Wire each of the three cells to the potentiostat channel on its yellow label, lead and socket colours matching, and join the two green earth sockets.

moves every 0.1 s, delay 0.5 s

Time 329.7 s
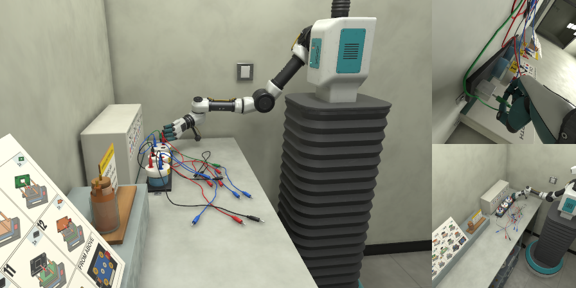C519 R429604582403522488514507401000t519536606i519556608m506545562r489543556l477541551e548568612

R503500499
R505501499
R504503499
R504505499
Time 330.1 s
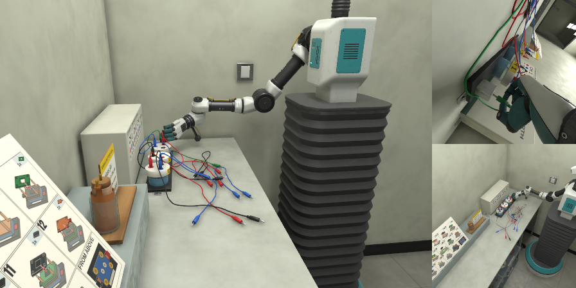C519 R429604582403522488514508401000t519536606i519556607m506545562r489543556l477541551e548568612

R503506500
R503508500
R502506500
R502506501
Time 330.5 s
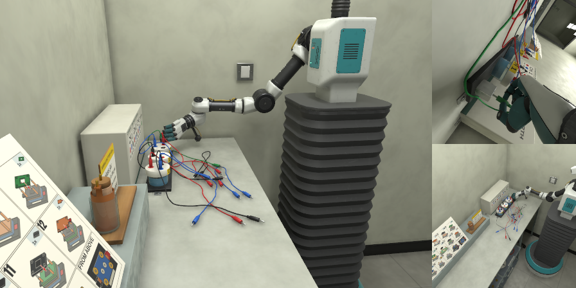C519 R429605582403522488514508401000t519537606i519556608m506545562r489543556l477541551e549568612

R502507501
R502509502
R502510502
R502511502
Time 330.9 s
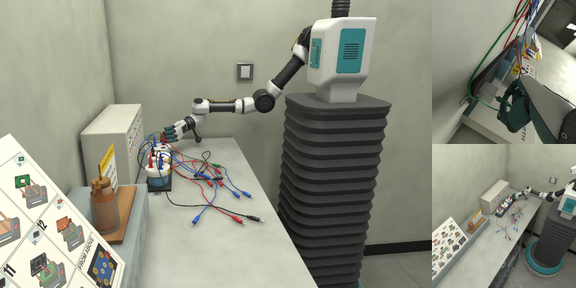C519 R429606582403522488514507401000t518537606i519556608m506545562r489543556l477541551e548568612

R502512503
R502513503t503522485i505479484
R501511503
R501513504
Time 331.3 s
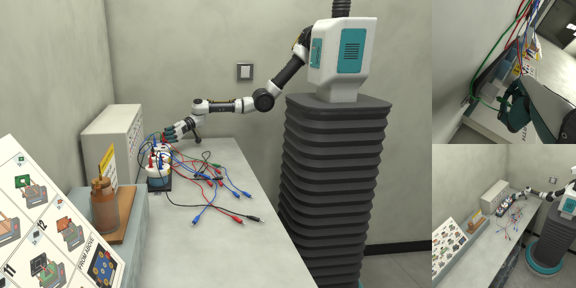C519 R429607582403521488514507401000t518537605i519556608m506545562r489543556l477541551e547567612

R501514504
R498500499500500500500
hold
hold
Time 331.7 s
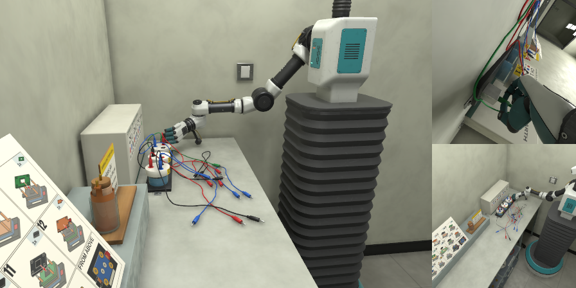C519 R430608582403521487514507401000t517537605i519556608m506545562r489543556l477541551e547567612

hold
hold
hold
R500500499t503517489i504482488
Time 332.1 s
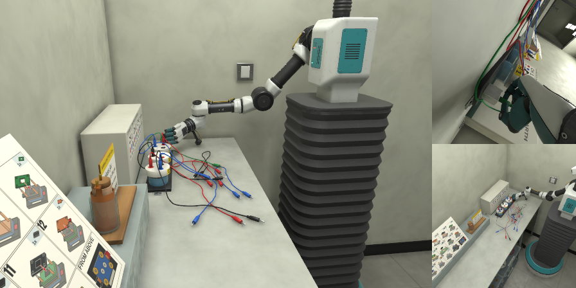C519 R429608582403521487514506401000t517537605i519557608m506545562r489543556l477541551e547567613

R501499499t501507496i501492496
Rt500499500i500501500
Rt500497500i500503500
R502497499t500495502i499504500
R505494499t501495501i500505500m500499505r500499502l500500501
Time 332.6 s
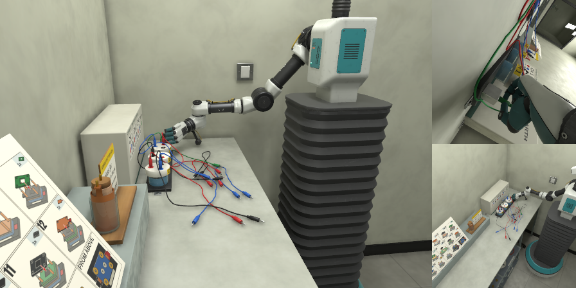C519 R429608582403521487514506401000t517537605i519557608m506545562r489543556l477541551e547567613

R509490500i499505500m500498507r501498506l501498505
R514486500t501499500i500502500m500499508r500499505l501499504
R520480501499500499500m500499507r500499503l502498504
R523476501497500497500t500497500i500503500m500500505r500498504l501499504
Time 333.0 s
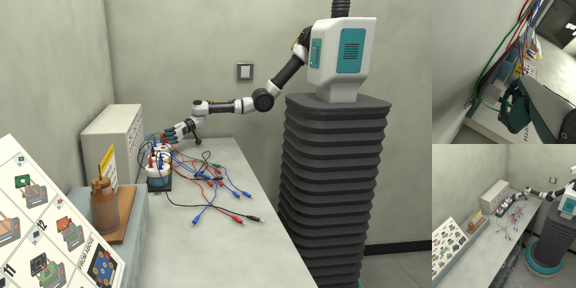C519 R430608582403521487514506401002t516535605i518558608m506545562r489543556l477541551e548567612

R518476501491501490500m500500502l501499504
R509479501484503482500m500500501l500500503
R502482500481505478500m500500501r500500502
R499483499481506477500r500501501
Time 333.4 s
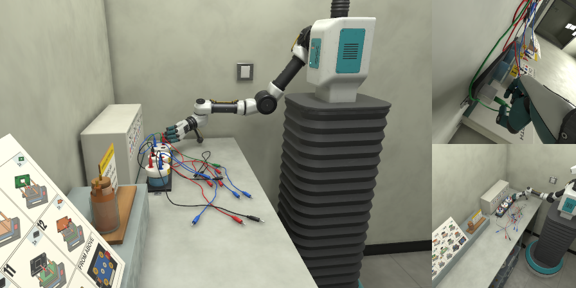C519 R432605583403521487514506401008t517530606i518564608m506544569r490541560l478540555e553571613

R498484498481507476500r500501501
R498484498481508477500
R499485498481509477500
R499487499482509478500
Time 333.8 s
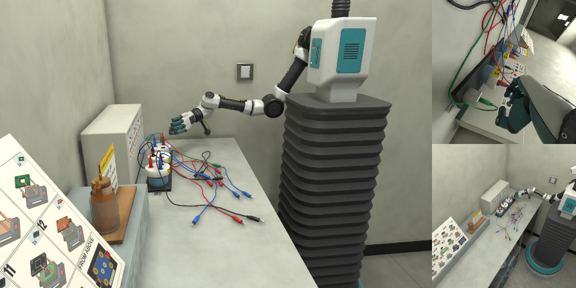C519 R440597583407533486513492401012t517528606i518567608m506543573r490539564l479539559e560575615

R499490499486508482500
R500494499490506487500
R500496499495503494500
hold
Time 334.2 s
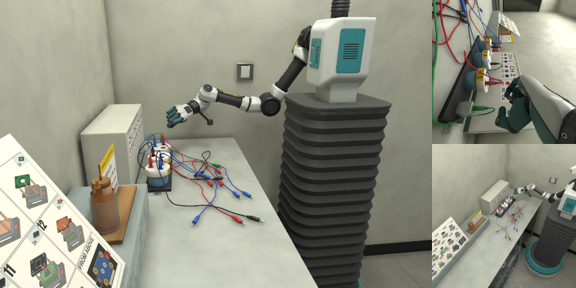C519 R439592583421558481495464407012t517528606i518567608m506543574r490540566l479539559e556573615

R501498499500500500500
hold
hold
B500505500
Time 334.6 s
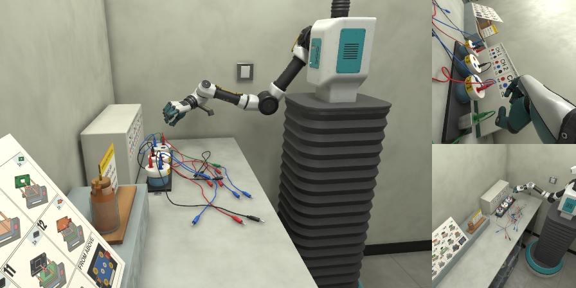C519 R439589583436573476474449418012t517528606i518567608m506543574r490540566l479539559e553571615

B500514500
B500525500
B499534499
R502498495 B499543499
B499551499
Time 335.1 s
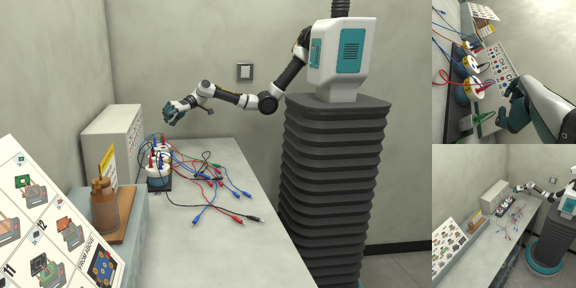C519 R439589583437573475472448419012t517528606i518567608m506543574r490540566l479539559e553571615

B500556499
B500561499
B499564499
B499564499
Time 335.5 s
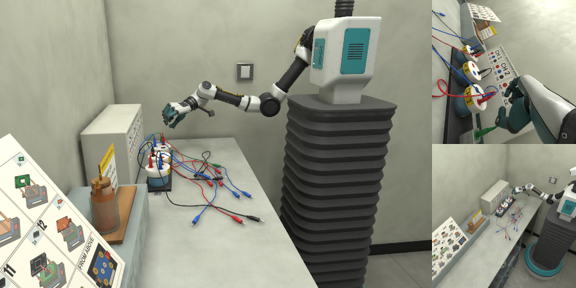C519 R440589572437573475472448419012t517528606i518567608m506543574r490540566l479539559e555571605

B499564499
B499562499
B499559499
B500555499
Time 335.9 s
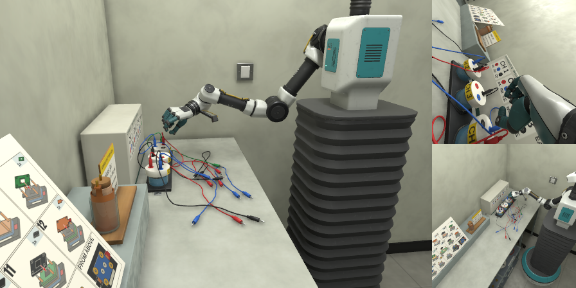C519 R444589547437573475472448419012t517528606i518567608m506543574r490540566l479539559e558571582

B500548499
B500539500
B499531500
B499520500
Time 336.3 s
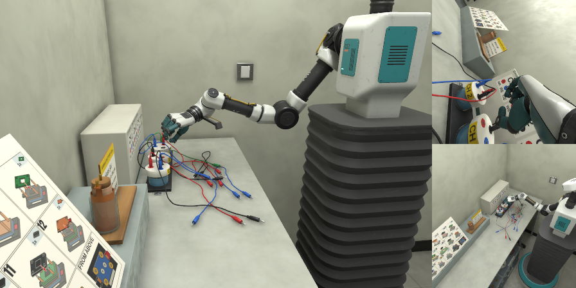C519 R448589518436573476472449419012t517528606i518567608m506543574r490540566l479539559e563571550

B500510499
hold
hold
hold
